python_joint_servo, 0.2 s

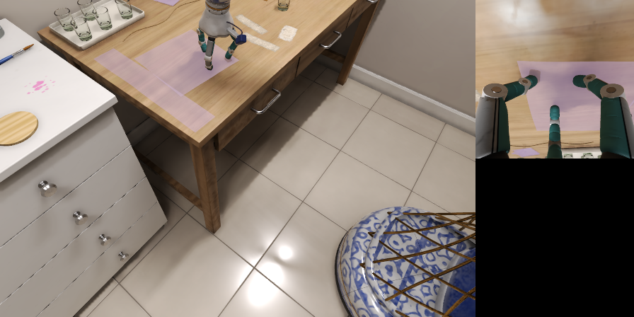R joints -7 24 -11 6 -11 -30 -26, 900 118 767, 14 -1 -99, 59 80 7, 65, tips 0 -40 146, 35 21 146, -35 20 147. Torso joints 496. Camera 412 639 1289, 34 -45 -83, -78 -62 2
arm.servo_j([-0.119, 0.426, -0.195, 0.102, -0.185, -0.529, -0.461])
arm.gripper.move(0.065)
arm.move_thumb(0.000, -0.040, 0.146)
arm.move_index(0.035, 0.021, 0.146)
arm.move_middle(-0.035, 0.020, 0.147)
torso.move(0.496)

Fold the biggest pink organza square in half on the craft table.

arm.servo_j([-0.099, 0.395, -0.217, 0.148, -0.230, -0.564, -0.495])
arm.gripper.move(0.068)
arm.move_thumb(0.000, -0.043, 0.147)
arm.move_index(0.037, 0.020, 0.147)
arm.move_middle(-0.036, 0.020, 0.147)
